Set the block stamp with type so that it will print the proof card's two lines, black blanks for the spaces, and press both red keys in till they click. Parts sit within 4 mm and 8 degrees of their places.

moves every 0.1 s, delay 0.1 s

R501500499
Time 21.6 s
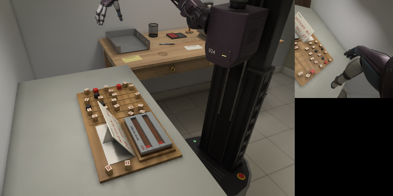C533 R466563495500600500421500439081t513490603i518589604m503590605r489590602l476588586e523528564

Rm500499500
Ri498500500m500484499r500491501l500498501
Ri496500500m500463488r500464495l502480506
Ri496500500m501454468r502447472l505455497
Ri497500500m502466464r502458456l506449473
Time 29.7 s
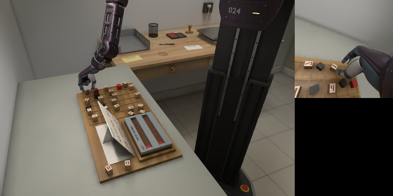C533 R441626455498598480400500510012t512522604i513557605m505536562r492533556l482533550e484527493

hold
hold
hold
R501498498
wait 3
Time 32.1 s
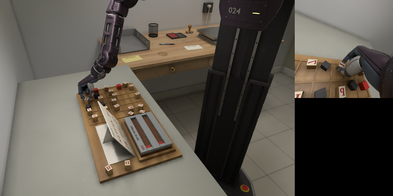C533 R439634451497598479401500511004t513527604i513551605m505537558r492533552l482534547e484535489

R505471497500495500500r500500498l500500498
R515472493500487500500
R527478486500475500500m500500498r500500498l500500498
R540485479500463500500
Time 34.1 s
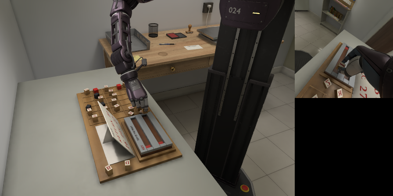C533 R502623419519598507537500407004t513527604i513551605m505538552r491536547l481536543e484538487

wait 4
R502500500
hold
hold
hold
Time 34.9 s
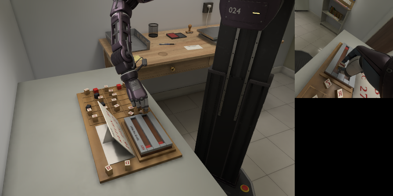C533 R503623419519598507537500407004t513527604i513551605m505538552r491536547l481536543e484538487

R501507499
R501513499
R501517499
R501515500
R501511501
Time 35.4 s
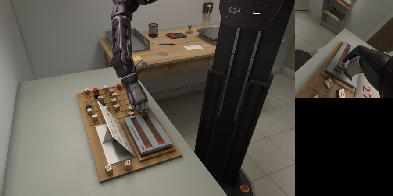C533 R503628419520598507537499407004t513527604i513551605m505538552r491536547l481536543e485542485

R500506502
hold
hold
hold
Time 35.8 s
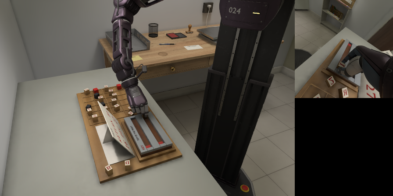C533 R502630420520598507537499407004t513527604i513551605m505538552r491536547l481536543e486543485

R501500499t500509498i501492498
R501501499t500501500i500499500
Rt500498500i500502500
R501500500t500496500i500503500
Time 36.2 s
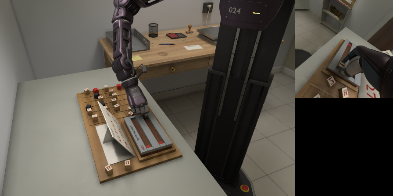C533 R503630419519598507537499407007t513526604i513552605m505538552r491536547l481536543e486543485

R501498500
R500495500
R501488499t500498500i500502500m500499504r500500503l501498502
R500482501500498501500t500497500i500504500m500500505r500499503l500499502
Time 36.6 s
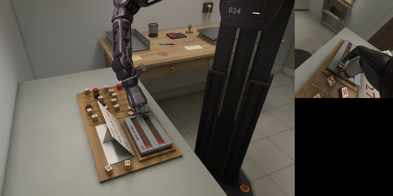C533 R502628420519598507537500407011t513523604i513555605m505537553r491536548l482535543e485542486

R492484510500491502500t500497500m500499506r500498506l500499503
R482490522499482503500i500503500m500500503r500500503l500499502
R470496537498470504500m500500502r500500503l500500502
R462498549496460504500t500499500m500500502l501499503
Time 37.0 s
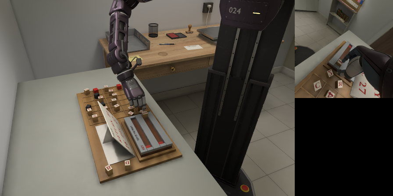C533 R496624428513599510557500418015t512520604i513559605m505537559r491535553l481534547e484536489

R456499555495455504500m500500502r500500502
R455499557495453504500m500500502l501499502
R454499558494453503500m500500502r500500501
R455500556494454502500m500500502l500500501
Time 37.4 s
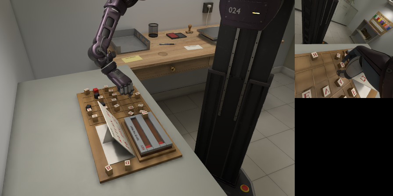C533 R478624449503600506594500465016t512520604i513559605m505536561r491535555l482533549e484535489

R459505552494458501500r500499501
R466509543496465501500e498510486
R477508529498477501500e497506487
R487504516499486501500e497503490
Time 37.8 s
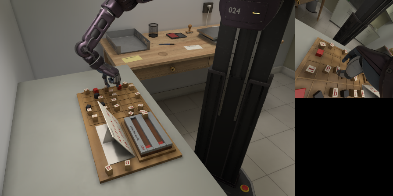C533 R464626467501600500599499511016t512520604i513559605m505536562r491534556l482533550e483538485

R495502506
R499500502
hold
hold
hold
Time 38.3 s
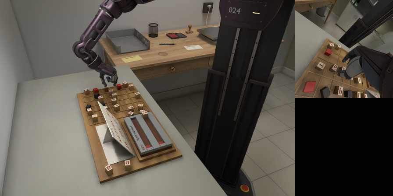C533 R463626468500600499599500516016t512520604i513559605m505536562r491534556l482533550e483538484

R501507501501501501500
R501515502501502501500
R502520503e501514487
R501518502500501500500e500513485
R500514500
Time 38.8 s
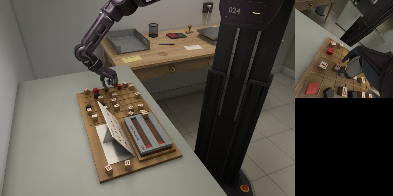C533 R463632469500600500599500514016t512520604i513559605m505536562r491534556l482533550e483542480

R501510500t500504500i499496500
R501505500
R501502500t500504500i500496500
Rt500504500i500495500
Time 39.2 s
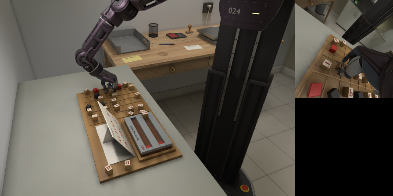C533 R463636470500600500599500514011t512523604i512556605m505536562r491534556l482533550e484545478

R501500499
Rt500499500i500499500
Rt501506498i501493498m500500499r500500499
Rt501513496i502487496m500500497r500500497l501500498
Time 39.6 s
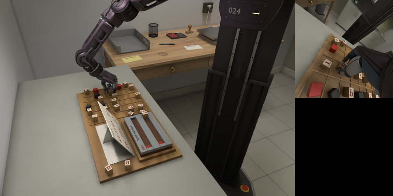C533 R463636469500600500599500514009t513524604i513554605m505536562r491534555l482533550e484545478

R501497500t502518494i503483494
R501492500m500500497l501500498
R501484500i503483494m500500497r500500498l501500498
R502476499r500500498
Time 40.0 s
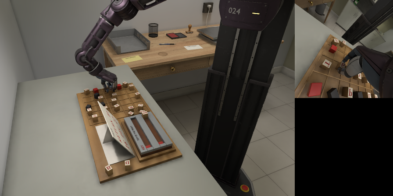C533 R463634469500600500599500514007t513526604i513553605m505537558r491534553l483533547e483543480

R505471494m500500497r500500498l500500498
R512471485500498500500
R523478472500496500500m500500497r500500498l500500498
R533487459500495500500
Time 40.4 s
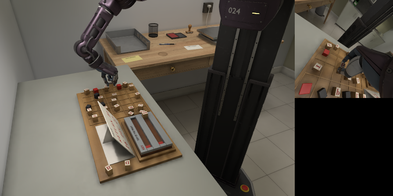C533 R467623464499600500599501517007t513526604i513553605m505537555r492533550l482533545e482533485

R539494451500494499500
R541498447500493499500m500501499r500501498l500501499
R541499447500493499500
R542500447500494500500e497514474
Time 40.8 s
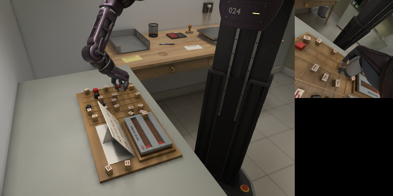C533 R482622445500600500597500525007t513526604i513553605m505537553r492534548l482534544e481536481

R542500447500494500500e496512467
R542500448500493500500e496510460
R539500451499494500500e497508458
R534501457500495500500e500509462
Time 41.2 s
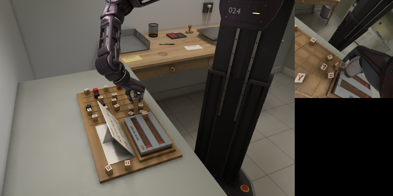C533 R497622424499600500594501534007t513526604i513553605m505537553r492534548l482534544e479540466

R526502468500496499500e502509470
R516502481500497499500
R508501491
hold
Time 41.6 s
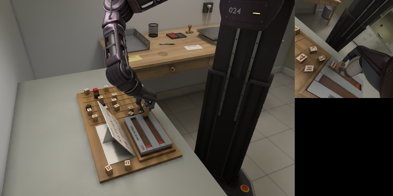C533 R504623415500600501593500538007t513526604i513553605m505537553r492534548l482534544e480543457

hold
R501500500
hold
R501501500
R502507500
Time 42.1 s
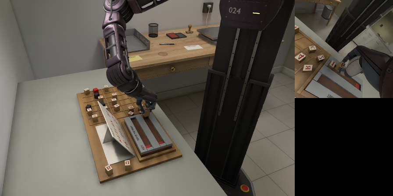C533 R505623415500600500593500538007t513526604i513553605m505537553r492534548l482534544e480543457

R502513501499501500500
R501516501
R500515502
R500511502
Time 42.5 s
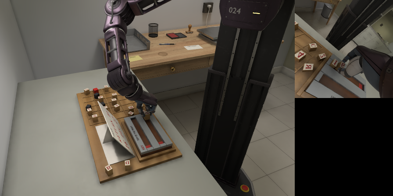C533 R505628415500600499593500537007t513526604i513553605m505537553r492534548l482534544e481546456

R500507503
hold
hold
hold
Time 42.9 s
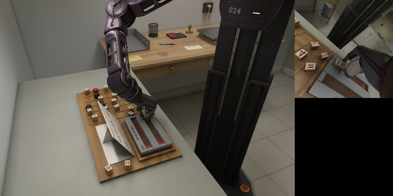C533 R504630416500600499593500537007t513526604i513553605m505538553r492534548l482534544e482546456

Rt501509498i501491498
R501501500t499500500i500499500
Rt500498500i500502500
Rt500496500i500504500
R501498500i500504500
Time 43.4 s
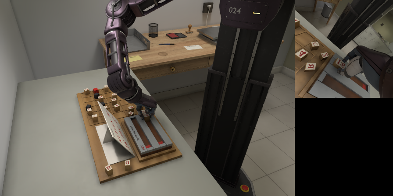C533 R504630416500600499593500537010t512523604i513554605m505537553r492534548l482534544e482546456

R501495500i500503500
R501488500i500502500m500500501r500500501l500500501
R500482500501499500500t500501500i500499500m500499505r500499502l500499503
R496483503503493501500m500499506r500499505e494487497
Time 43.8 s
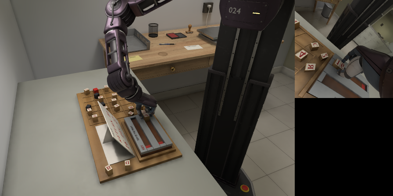C533 R504628416500600499593500537014t512521604i513558605m505537554r492534549l482534544e481544458

R490488507505485503500m500499506r500500503l500499504e495487488
R483494512507474505500m500500502r500500502e495484478
R478499516509468507500m500500502r500500502l500501502e497484471
R478504516509467507500i499500500m500500502l501500501e499487469
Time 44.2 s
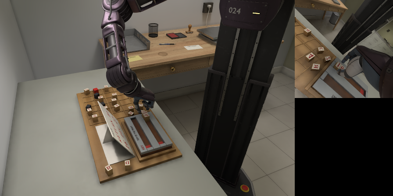C533 R499624420495600506581501558012t512522604i513557606m506536560r492533552l482532548e479539450

R481508514508472507500t500499500r500500502l501500501e502492473
R487508510505480506500e502494480
R493505506503489504500l500500501e501495489
Rr500501501e500497495
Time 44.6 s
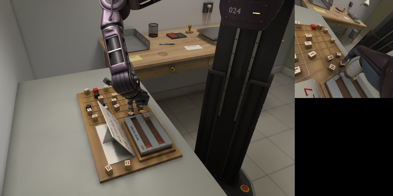C533 R492626425484598511557500582013t512521604i512557606m506536562r492533555l482533550e479536442

hold
hold
hold
hold
R498507504e501501497
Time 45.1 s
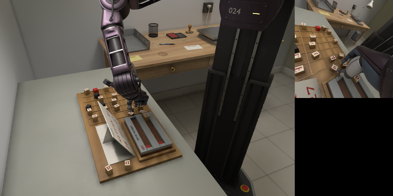C533 R492627425483598511556500583013t512521604i512557606m506536562r492534555l482533550e479536442

R495514506e503503494
R494518506e504507494
R496517504
R498515502
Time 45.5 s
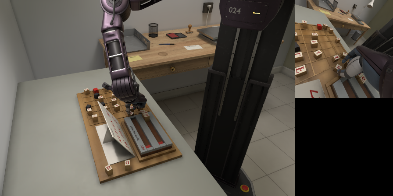C533 R489633427483598512556500583013t512521604i512557606m506536562r492534555l482533550e481538440

R500510500t500504500i500494500
R501506500
Rt500504501i501493500
Rt500504500
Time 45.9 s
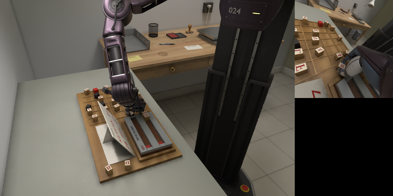C533 R489636427483598512556500583007t512524605i513552606m506536562r492534555l482533550e482540439

Rt500502500i500498500
R501500500t500506498i501492497l500500499
Rt501513496i502485495m500500498r500500497l500500498
Rt502518493i503481492m500500497l501500498
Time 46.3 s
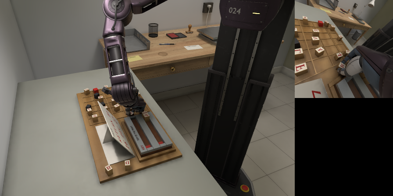C533 R489636427483598512556500583005t512525604i513549605m506536561r492534555l482533549e482540439

R502497500l501501498
R502492500t502518494m500500497r500500498l501501498
R501481500r500500498l500500498
R500468500m500500497r500500498l500500498
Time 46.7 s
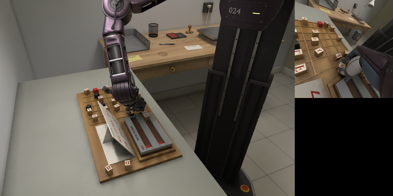C533 R489633427483598512556500583004t512526604i513549605m506536558r492534552l483533547e481538440

R501464499500505500500
R502472497500512500500m500500497r500500498l500500498
R502483495500523500500
R502493493500534500500r500500498l500501498
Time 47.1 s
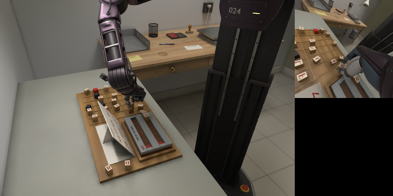C533 R490622426485598514568500574004t512526604i513549605m506536555r492534549l482533545e477531445

R501498491500541500500m500501499r500501498
R502500490500543500500
R502500490500543500500
R503500491500543500500e498500519
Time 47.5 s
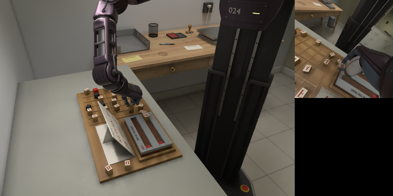C533 R490621423494598520597500526005t512526604i513549605m506537554r492535548l482534543e477533451

R502500491500544500500m500501499r499501499l500501499e498498521
R502499492500544500500
R502499492500544500500
R502499492499543500500
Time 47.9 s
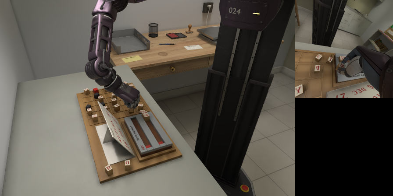C533 R491621420507598520595500467005t512526604i513549605m506538553r491536547l482535542e476532460

R502500492499543500500
R502500492499543500500
R503500493500541500500
R503500494500536500500
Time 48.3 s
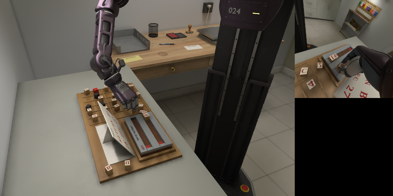C533 R492622416517598513561500421005t512526604i513549605m506538553r491536547l482535542e477530470

R503502496500527500500
R502502497499517501500
R501502498500508501500t503519494
hold
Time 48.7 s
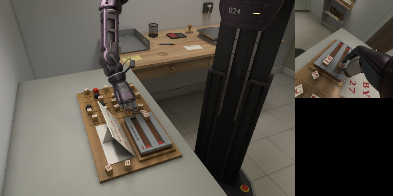C533 R492622415519598508538500407005t513526604i513549605m506538553r491536547l482535542e478529474

R501500499500500500500
hold
hold
R502501498500501500500
R502503497499503500500
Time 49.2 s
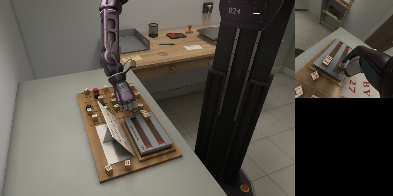C533 R492623415519598508537500407005t513526605i513549605m506538553r491536547l482535542e478530474

R502508497
R501512498
R501515500
R501514501
